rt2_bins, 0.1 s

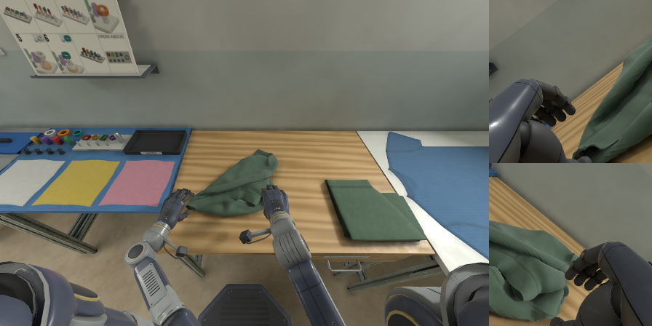R 412 -77 240, 42 3 -91, 90 7 42, 50, tips 15 14 124, 21 79 125, 4 80 125, -12 80 121, -28 82 110. L 446 222 175, 65 -19 -73, -71 20 -68, 55, tips 15 -12 124, 21 -82 125, 4 -82 125, -13 -82 122, -28 -84 109. Base. Head 0 49. Camera 109 0 806, 66 0 -75, 0 -100 0

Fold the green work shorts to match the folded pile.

0 128 128 128 128 128 128 122 128 128 128 128 128 128 128 128 128 128 128 128 128 128 128 131 127 126 127 127 128 109 128 128 128 128 128 128 128 128 128 128 128 128 128 128 128 128 128 128 128 128
